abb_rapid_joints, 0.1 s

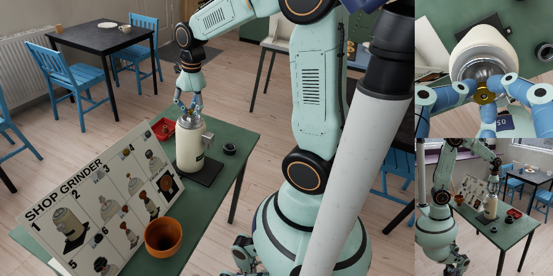R joints 16 4 111 3 57 129, 382 -107 273, -1 0 -100, -83 -55 0, 18, tips 0 -16 146, 16 3 145, -12 13 146. Torso joints 259. Base. Camera 35 508 742, 32 -70 -64, -89 -46 6
MoveAbsJ [15.8,3.9,110.7,2.8,57.4,129.4], vmax, fine, tool0;
g_MoveTo 17.6;
Set_thumb [0.0,-16.3,145.6];
Set_index [16.2,2.9,144.9];
Set_middle [-11.5,13.4,145.5];
Set_torso [258.7];
Set_base [0.0,0.0,0.0];

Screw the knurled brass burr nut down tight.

MoveAbsJ [15.8,3.7,110.4,2.7,57.9,129.6], vmax, fine, tool0;
g_MoveTo 21.2;
Set_thumb [0.0,-19.3,145.6];
Set_index [18.2,4.9,144.9];
Set_middle [-14.5,14.4,145.5];
